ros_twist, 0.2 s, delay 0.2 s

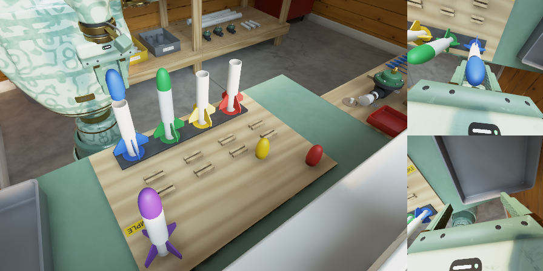R 478 -254 249, 0 0 -100, 0 -100 0, 110. L 369 92 280, -1 0 -100, 15 -99 0, 38. Base. Camera 910 68 620, -63 30 -71, 43 90 1

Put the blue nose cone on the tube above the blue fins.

right_twist: {linear: {x: 0.000, y: 0.000, z: 0.000}, angular: {x: 0.00, y: 0.00, z: 0.00}}
right_gripper: {position: 0.110}
left_twist: {linear: {x: -0.039, y: -0.011, z: -0.073}, angular: {x: 0.00, y: 0.00, z: 0.00}}
left_gripper: {position: 0.028}
cmd_vel: {linear: {x: 0.000, y: 0.000}, angular: {z: 0.00}}
